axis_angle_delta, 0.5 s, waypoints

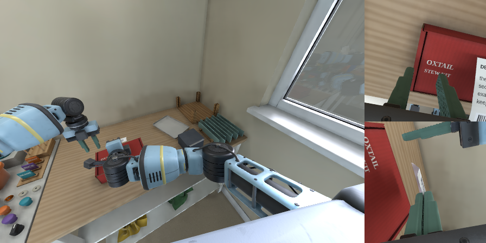R 528 197 1035, 89 29 -34, 32 10 94, 0. L 551 319 1011, -11 -3 -99, 30 -95 -1, 34. Base. Camera 105 -17 1450, 78 -15 -61, -19 -98 0

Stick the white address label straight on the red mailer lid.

right position: -0.1 0.2 -3.7; gripper: 0.1
left position: 0.0 0.0 0.0
base: 0.0 0.0 0.0
